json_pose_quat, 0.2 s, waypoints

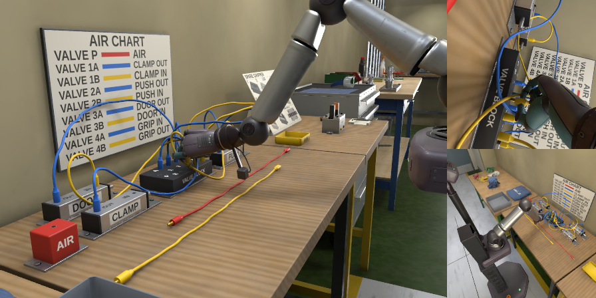R 732 52 75, 73 -51 -45, 61 79 10, 3, tips 17 34 107, 19 57 108, 6 45 62, -10 43 56, -22 42 51. Base. Camera 126 967 366, 45 -86 -24, -89 -46 -2
{"arm": {"position": [0.732, 0.052, 0.075], "rotation": [0.509, 0.300, 0.796, -0.127], "gripper": 0.003, "thumb": [0.017, 0.034, 0.107], "index": [0.019, 0.057, 0.108], "middle": [0.006, 0.045, 0.062], "ring": [-0.010, 0.043, 0.056], "little": [-0.022, 0.042, 0.051]}, "base": [0.000, 0.000, 0.000]}

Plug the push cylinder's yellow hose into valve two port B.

{"arm": {"position": [0.733, 0.051, 0.072], "gripper": 0.000, "thumb": [0.018, 0.043, 0.102], "index": [0.020, 0.048, 0.104], "ring": [-0.010, 0.043, 0.055], "little": [-0.022, 0.043, 0.051]}}
